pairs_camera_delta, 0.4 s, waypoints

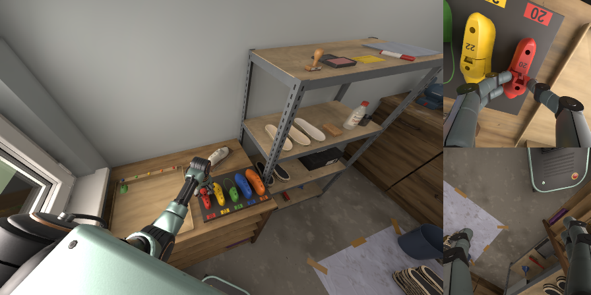R 309 559 493, 10 71 69, -87 -28 41, 126, tips 0 -75 146, 12 74 147, -12 74 147. L -88 240 832, 0 69 72, -82 42 -40, 28, tips 0 23 147, 12 -16 147, -12 -28 146. Base. Camera 1680, 0 -70 -72

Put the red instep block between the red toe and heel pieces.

R: position x=+0 y=+0 z=+0 index index_x=+0 index_y=+0 index_z=+0 middle middle_x=+0 middle_y=+0 middle_z=+0 | L: position x=+2 y=+6 z=+5 rotation rx=-0.3 ry=-0.6 rz=+0.1 grip=-15 thumb thumb_x=+0 thumb_y=-5 thumb_z=-1 index index_x=+0 index_y=+9 index_z=-3 middle middle_x=+0 middle_y=+0 middle_z=+0 | base forward=+0 left=+0 turn_left=+0.0
